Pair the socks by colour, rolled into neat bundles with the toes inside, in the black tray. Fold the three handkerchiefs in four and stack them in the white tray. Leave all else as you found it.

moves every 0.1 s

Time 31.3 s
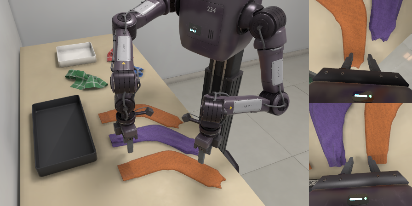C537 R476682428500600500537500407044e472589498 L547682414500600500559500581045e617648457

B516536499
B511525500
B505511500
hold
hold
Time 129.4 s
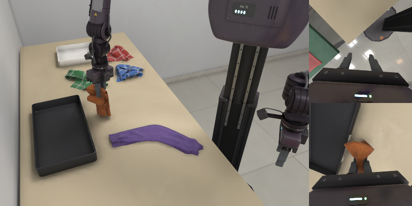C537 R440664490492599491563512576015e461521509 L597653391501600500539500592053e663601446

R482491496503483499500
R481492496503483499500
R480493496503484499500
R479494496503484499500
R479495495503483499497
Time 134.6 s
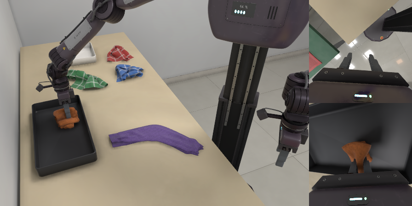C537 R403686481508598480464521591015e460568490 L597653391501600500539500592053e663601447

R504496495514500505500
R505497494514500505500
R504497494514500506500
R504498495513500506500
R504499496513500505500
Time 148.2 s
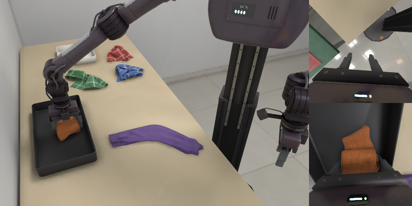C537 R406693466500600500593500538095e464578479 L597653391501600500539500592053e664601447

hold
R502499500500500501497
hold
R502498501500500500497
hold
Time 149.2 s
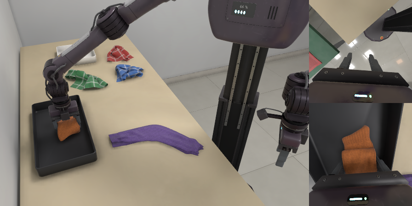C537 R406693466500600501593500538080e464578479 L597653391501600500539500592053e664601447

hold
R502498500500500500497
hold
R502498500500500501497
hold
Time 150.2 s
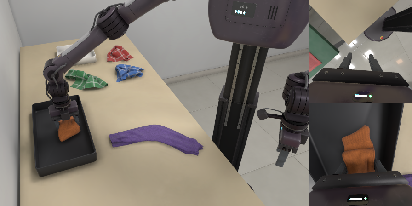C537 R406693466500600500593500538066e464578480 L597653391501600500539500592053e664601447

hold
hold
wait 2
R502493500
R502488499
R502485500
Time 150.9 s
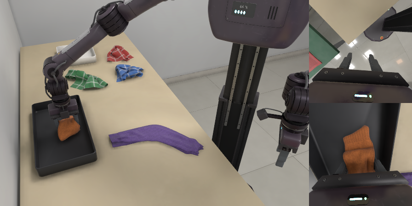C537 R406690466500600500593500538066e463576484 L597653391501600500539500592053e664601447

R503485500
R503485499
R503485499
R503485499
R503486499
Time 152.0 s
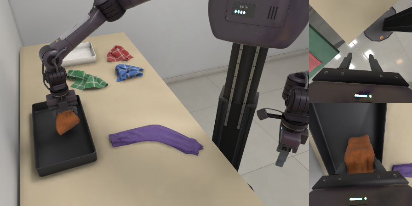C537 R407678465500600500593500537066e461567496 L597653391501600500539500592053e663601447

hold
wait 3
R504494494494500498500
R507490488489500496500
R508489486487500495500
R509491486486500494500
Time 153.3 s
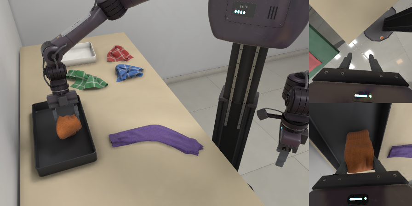C537 R413673452515592463593500537066e462568499 L597653391501600500539500592053e663601447

R511501481485500494500
R512504480485500494500
R512506481486500494500
R509505485487501495500
R505504490488501496500
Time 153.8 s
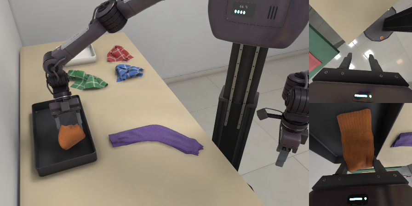C537 R418676443524577441593500537066e462575485 L597653391501600500539500592053e663601447

R503504496491500497500
R503504501495499498500
R501506507
R499507510
R497507511
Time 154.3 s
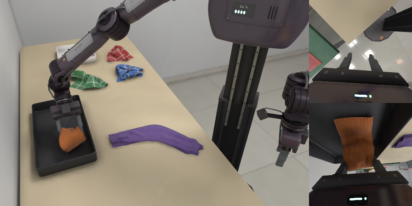C537 R418679442527569433593500538066e465579479 L597653391501600500539500592053e664601447

R497506511
R498505511501500501500
R499505510503500502500
R498506510504501502500
R498506510504501502500
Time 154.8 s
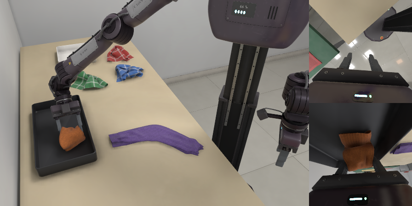C537 R415684448526572436593500537066e468583478 L597653391501600500539500592053e664601447

R498505510504500502500
R498504510504500502500
R497505510506501503500e494492509
R497505510510500504500e484477517
R497503511512499505500e483473517
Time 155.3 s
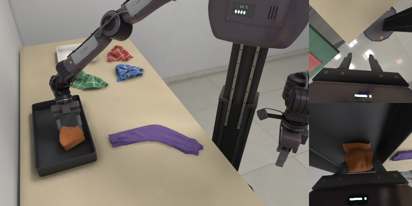C537 R413687454522580445593500537066e465579483 L597653391501600500539500592053e664601447

R498503511513500505500e488478512
R498503511513500505500
R497503510513500505500
R496503511514500506500
R496504512515500506500
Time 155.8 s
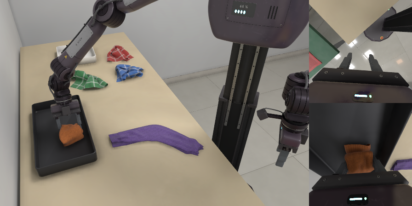C537 R411690459513593467593500537066e460570487 L597653391501600500539500592053e663601447

R496504512516500507500
R496504512517500507500
R497502510513500505500
R499500504506500502500
hold
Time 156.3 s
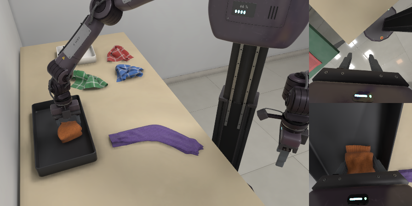C537 R408692464504599490593500537066e458567484 L597653391501600500539500592053e663601447

hold
hold
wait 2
R501500501500500500510
R500500502500500500519
R500500502
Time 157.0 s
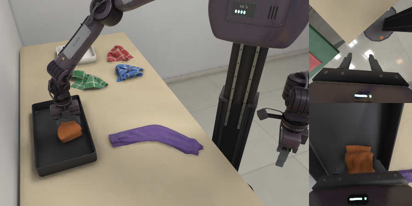C537 R408692465504599490593500537066e459568483 L597653391501600500539500592053e663601447

R500499502500500500528
R500499501501500501500
R499498501501500501516
R500496501
R501495501501500500500
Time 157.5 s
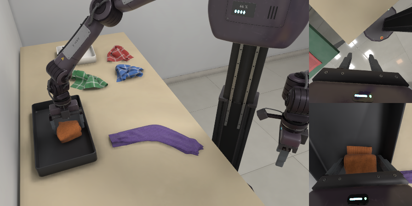C537 R407692465504600491593500537103e458568483 L597653391501600500539500592053e663601447

R501494501
R501493501501500501500
R501492501501500501500
R501491501501500501500
R502489500502500501500
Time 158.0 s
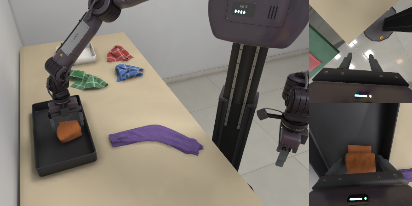C537 R407689465503600493593500537103e457564485 L597653391501600500539500592053e663601447

R502488501
R501486501502500500500
R501484501502500501500
R502483500502500501500
R503482501502500501500
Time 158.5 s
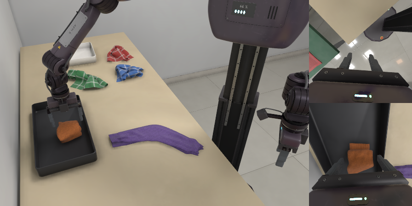C537 R407681465501600497593500537103e455557489 L597653391501600500539500592053e663601447

R503481501502500501500
R504481500502501501497
R512481499501505500500
R523480498500509500500
R536479497500511500500
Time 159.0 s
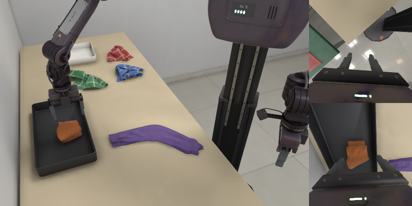C537 R412671465500600500595500530100e455547496 L597653391501600500539500592053e663601447

R542480496500510500497
R529488498500506500500
R511496499500502499497
R501500500
R499500500500500500497
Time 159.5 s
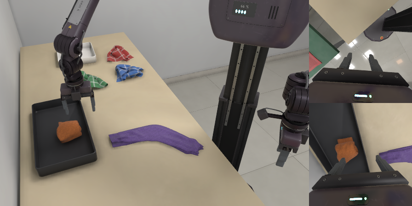C537 R424666464500600500598500520094e456539501 L597653391501600500539500592053e663601447

hold
R502498501500500500497
hold
R502499500499500500497
hold
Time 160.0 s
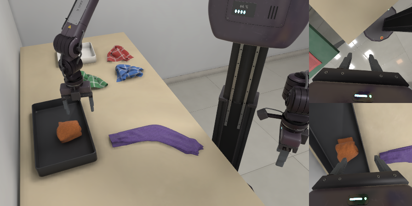C537 R424666464500600500598500520085e456539501 L597653391501600500539500592053e663601447

R504499500500500500497
R520499494500503500500
R538499487500507500497
R546499485500508500500
R547500485500508500497
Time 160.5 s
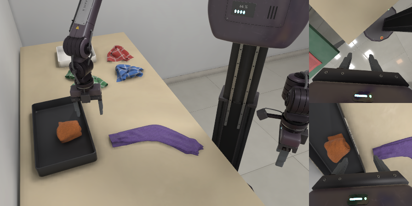C537 R437666459500600500599500512079e456537502 L597653391501600500539500592053e663601447

R546501486500508500500
R544501487500508500497
R544501487500508500500
R544501488500508500497
R544501489500508500500
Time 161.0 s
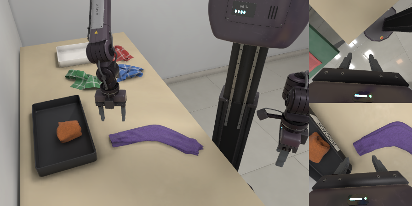C537 R461666451500600500600500496070e455540501 L597653391501600500539500592053e663601447

R544501490500508500497
R543501490500508500500
R542502491500508500497
R542502492500507500500
R542502493500507500497
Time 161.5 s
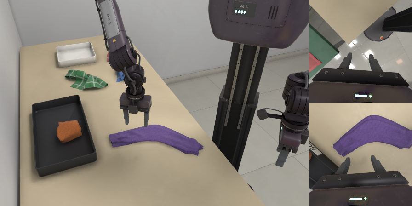C537 R485668446500600500598500481064e455549496 L597653391501600500539500592053e663601447

R541503493500508500500e501523484
R540505494501508501497e502526481
R540507494501508502500e505531481
R541510496501508502497e508533480
R540512496500509502500e511534479
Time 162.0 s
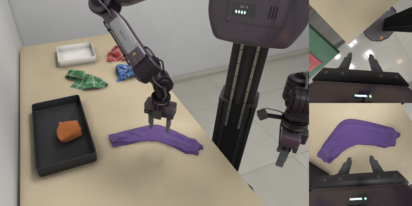C537 R507671442498600501594503466055e458565486 L597653391501600500539500592053e664601446

R539513496500509502497
R538516498501508501500
R538517498501508501497
R539518498501508502500
R538519499501508502497
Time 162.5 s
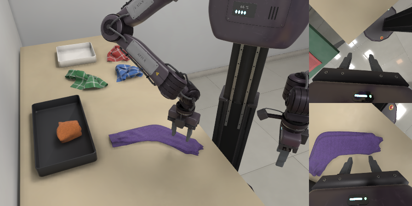C537 R528681441495600503587506451049e469585476 L597653391501600500539500592053e664601446

R537519500501508502500
R534518501500508502500
R522511501e516513492
R507503501500501500500
hold
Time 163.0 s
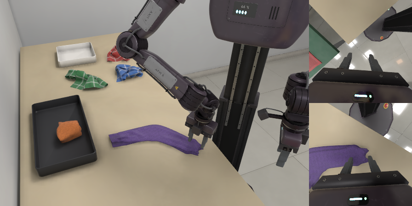C537 R542688441492600505582509443046e480595471 L598653391500600500539500592053e664601446

R499500501500500499497
hold
R500499501500500500500
hold
R501500500
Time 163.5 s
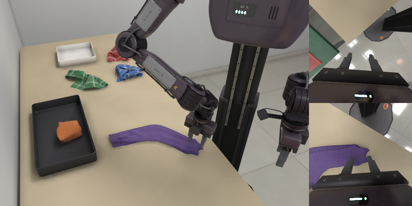C537 R541688441493600505582509443043e479595472 L597653391500600500539500592053e664601446

R501501500
R500506500
R500511500
R500512500500499501500
R500510500
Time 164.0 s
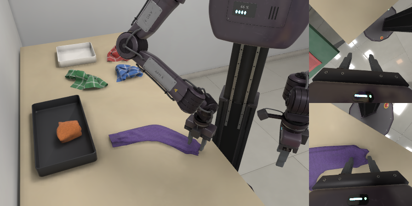C537 R541692440492600505582509443043e480595470 L597653391501600500539500592053e664601446

R501508500
R501506501
R501504501500500500497
R500503501
R499502502500500500496
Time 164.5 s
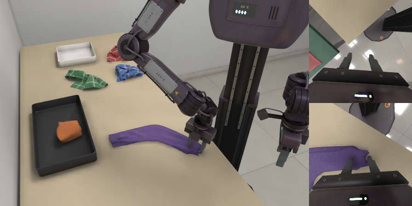C537 R541695440492600505582510444043e481596470 L597653391500600500539500592053e664601446

R498502503
R498502503501500501500
R497502503502500502496
R497502504
R496502504501500502496
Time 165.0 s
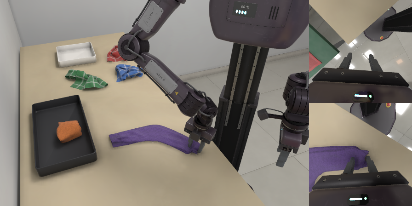C537 R541695440491599506582511444035e481596470 L597654391500600500539500592053e664601446

R496502504502500503500
R497501503502500503496
R496502504502500502500
R496502504502500503496
R495502504502500504500
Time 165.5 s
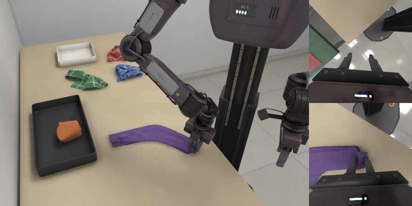C537 R540695441487599509581516444024e483598470 L597653391500600500539500592053e664601446

R496501504503500504496
R495501505504500505500
R496501504503500505496
R496502504502500504500e511506504
R497502503502500503496e509505506
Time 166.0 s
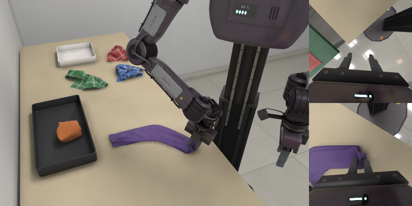C537 R539695442481597513580523445017e489601471 L598653390500600500539500592053e664601446

hold
R498502503501500501496
hold
R499502502500500500497
hold
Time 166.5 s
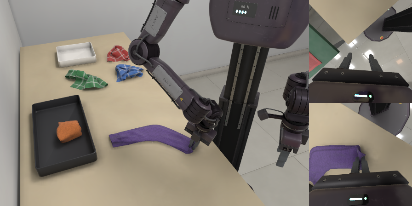C537 R538695442479597514580525445006e490602472 L597653391500600500539500592053e663601446

R499501501500500500497
R499500501
R499497501497500496500
R499492501493500491500
R498490502492500489500
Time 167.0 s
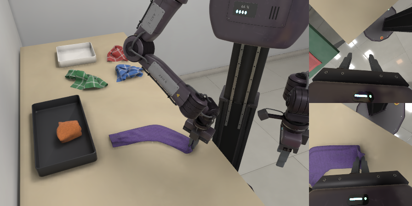C537 R538693442485598510581517444005e483598473 L598653391500600500539500592053e663601446

R498490503492500488506
R498491504492500487500
R497492504491500486500
R495492504490500486500
R493493505489500485500
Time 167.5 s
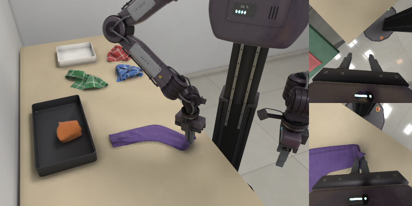C537 R536689444510599494582489444005e467582481 L597653391500600500539500592053e663601446

R492494506489500485500
R492495506489500486500e487474518
R492498506490500486500e491480513
R491501506490500486500
R492502507490500486500
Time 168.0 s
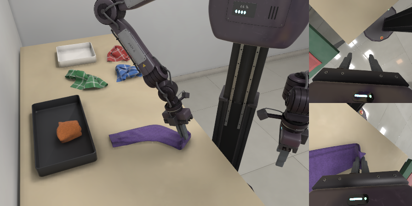C537 R531687447534591477575459448005e460569490 L597653391501600500539500592053e664601446

R492503507490500486500
R492504507490500486500
R492505508491500486500
R492506507490500486500
R493507506490500486500
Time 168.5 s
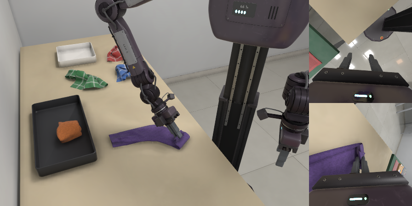C537 R525690451558571460559430460005e461569494 L597653391501600500539500592053e664601446

R496504504494500491500
hold
hold
hold
hold
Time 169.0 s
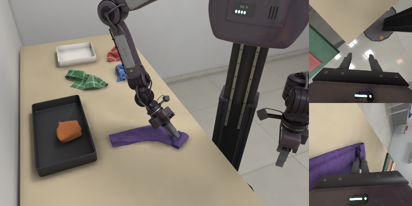C537 R524691452563564457553423464005e463572494 L597653391501600500539500592053e663601446

hold
R501500500
hold
R501500500
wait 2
R501499501500500500510
R500498501500500500511
R500498501
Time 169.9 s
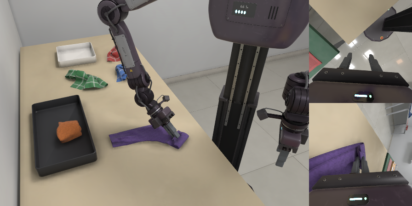C537 R524691452563564457553423464006e462571494 L597653391501600500539500592053e663601446

R500498501
R500498501
R499499501
R499499502
R498499503
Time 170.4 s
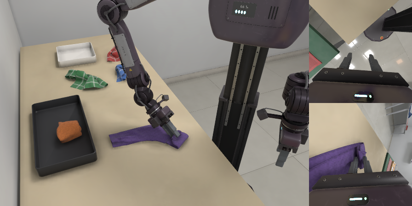C537 R523690453563564457553423464016e462571494 L597653391501600500539500592053e663601446

R496499504500500501500
R493499506
R491498507501500501500
R490497508501500502500
R492497506501500502500
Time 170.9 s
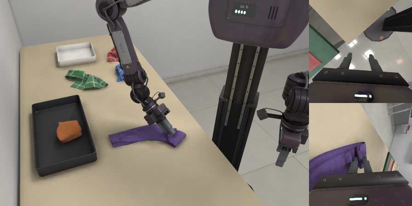C537 R519690455562566457554425463016e461568496 L597653391501600500539500592053e663601446

R494496505502500502507
R497493503504500506500
R498490503507500510514
R499487502508500512500
R499487501508500512506
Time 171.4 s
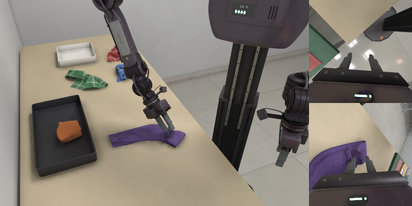C537 R516685457550579465565439455032e458560497 L597653391501600500539500592053e663601446

R500489502509500513500
R501492501510500515500
R504494499510500515500
R506494498510500515504
R508494496511500515500
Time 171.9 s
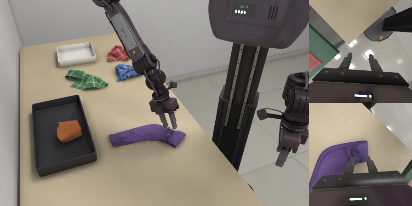C537 R517681457529594480577465447036e457556497 L597653391501600500539500592053e663601446

R510494495511500515500e501517483
R511495494510500515500e503523479
R513496492510500515504
R514498492511500515500
R514498491510500514500
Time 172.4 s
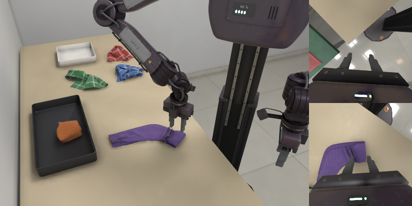C537 R524679452498600502582502443040e460571485 L597653391501600500539500592053e664601446

R509498493506500509500
R503499498502500504500
hold
hold
hold
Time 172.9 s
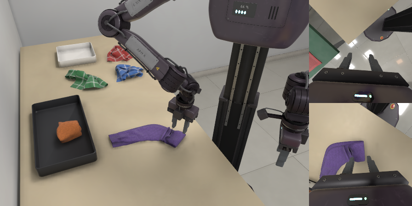C537 R525678451493600505582509444040e464579480 L597653391501600500539500592053e664601446

R501500500
R502503500501500501500
R502511500503500504500
R503517500504501507497
R502518500505501508500
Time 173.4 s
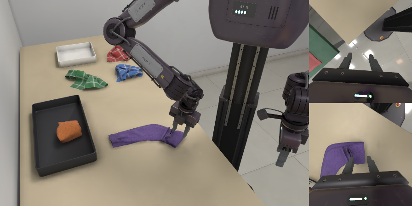C537 R526684451486598510581517444040e469585477 L597653391501600500539500592053e664601446

R501516501505500507500e521522494
R501515501e513513501
R501514502
R500513501
R500511500
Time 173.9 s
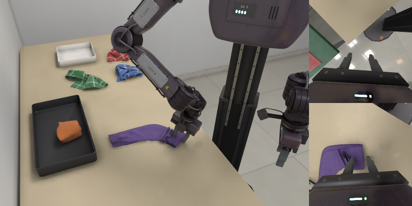C537 R526692451481597513580523445037e475591475 L597653391500600500539500592053e664601446

R500508500
R500505501500500500496
R500502501501500501500
R499500502501500502500
R498500502502500503500
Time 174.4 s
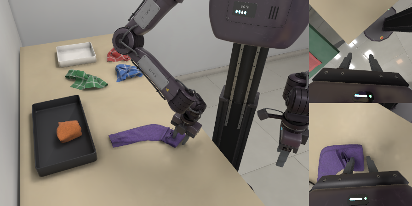C537 R525694451479597514580525445037e476592474 L597653391500600500539500592053e664601446

R497500503502500504500
R497501503502500504500
R497501503503500505500e513510504
R496501504504500506500
R496501504504500506496e520514505
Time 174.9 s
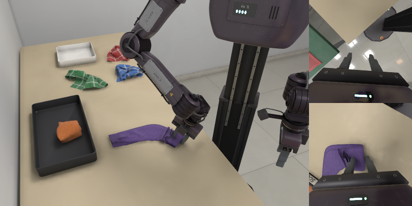C537 R524694452472594519577534447029e482597475 L597653391500600500539500592053e663601446

R495502504505500507500e524516506
R500502501504500506496e531518512
R499502501504500507500e539517531
R497502503505500507496e541514535
R496502505505501507500
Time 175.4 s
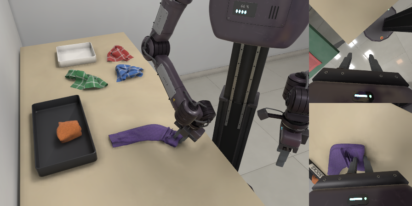C537 R524693452461588527573547450020e501605487 L598653391500600500539500592053e663601446

R496501504504501506496
R496502504503500504500
R496501501501500502496
hold
R498500501500500500497
